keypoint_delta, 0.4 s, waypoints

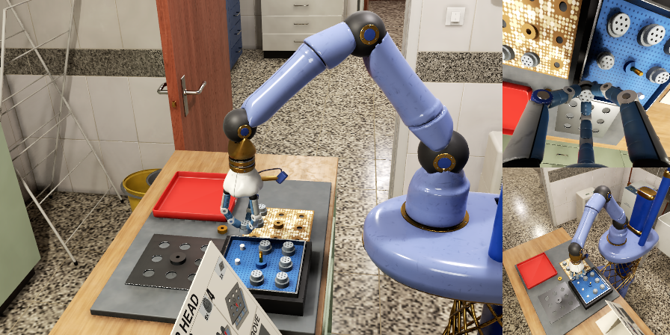R -47 719 1051, 0 100 0, -44 0 -90, 19, tips 0 -17 146, 15 8 146, -15 9 146. Base. Camera 841, -2 48 88, 100 5 0

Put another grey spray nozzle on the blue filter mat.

R475499398494499485507499512t500507497i489495494m510495495 B500500500
